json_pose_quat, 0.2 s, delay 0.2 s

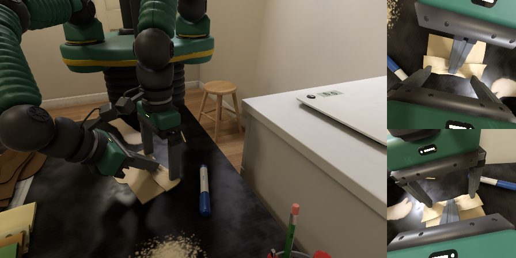R 545 -31 20, -30 68 -67, 92 40 -1, 0. L 535 -10 19, 2 -5 -100, -92 -40 0, 110. Base. Camera 970 -34 362, -83 21 -51, 25 97 -1
{"right": {"position": [0.545, -0.031, 0.020], "rotation": [0.343, -0.501, -0.763, -0.221], "gripper": 0.000}, "left": {"position": [0.535, -0.010, 0.019], "rotation": [0.015, 0.837, -0.546, 0.019], "gripper": 0.110}, "base": [0.000, 0.000, 0.000]}

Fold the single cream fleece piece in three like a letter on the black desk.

{"right": {"position": [0.546, -0.032, 0.024], "rotation": [0.340, -0.502, -0.764, -0.220]}, "left": {"position": [0.540, -0.020, 0.031], "rotation": [0.058, 0.833, -0.544, 0.083]}}
